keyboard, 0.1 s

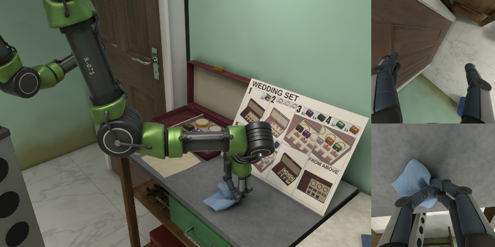R 125 679 805, 0 100 0, 59 0 -81, 0, tips 0 -4 143, 12 6 145, -12 -2 145. L -363 609 1396, 24 88 41, -44 48 -76, 126, tips 0 75 145, 12 -74 147, -12 -74 147. Camera 1514, -2 47 88, 100 4 0

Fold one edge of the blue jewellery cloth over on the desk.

R> d3 f1 s4
